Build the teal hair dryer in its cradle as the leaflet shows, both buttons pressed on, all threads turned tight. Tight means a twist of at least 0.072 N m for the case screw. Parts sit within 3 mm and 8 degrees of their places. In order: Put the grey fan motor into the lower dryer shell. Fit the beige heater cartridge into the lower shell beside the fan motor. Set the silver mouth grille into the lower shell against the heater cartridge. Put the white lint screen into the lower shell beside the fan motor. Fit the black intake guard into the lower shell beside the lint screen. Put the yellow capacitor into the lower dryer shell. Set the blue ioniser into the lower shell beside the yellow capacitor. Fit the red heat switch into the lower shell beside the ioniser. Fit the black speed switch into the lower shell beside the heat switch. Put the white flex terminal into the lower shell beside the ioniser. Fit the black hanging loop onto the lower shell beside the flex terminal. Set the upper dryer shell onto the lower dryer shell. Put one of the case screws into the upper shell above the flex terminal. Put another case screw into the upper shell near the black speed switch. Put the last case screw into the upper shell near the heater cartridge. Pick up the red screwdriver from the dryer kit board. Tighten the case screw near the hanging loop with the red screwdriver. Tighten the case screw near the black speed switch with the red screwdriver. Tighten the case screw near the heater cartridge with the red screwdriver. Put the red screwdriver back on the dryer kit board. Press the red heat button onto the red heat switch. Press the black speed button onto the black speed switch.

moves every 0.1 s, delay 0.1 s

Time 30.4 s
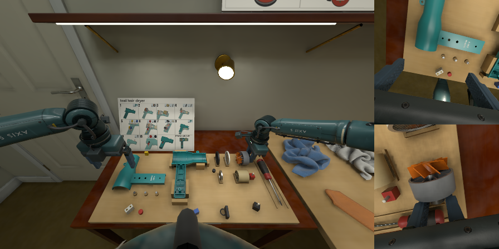C539 R578632345500600500501500600025e612544287 L438598313500600500600500499110e375540272 E500538

hold
hold
R500497500
R500491500
R500481500
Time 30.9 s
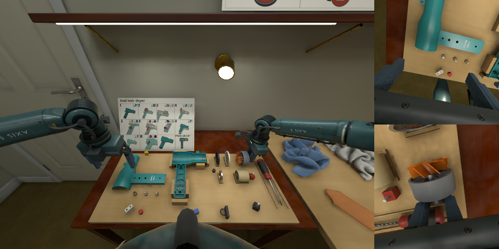C539 R578630345500600500501500600025e612543287 L438598313500600500600500499110e375540272 E500538

R500469500
R496461500e504481495
R490458500e499479500
R477466499
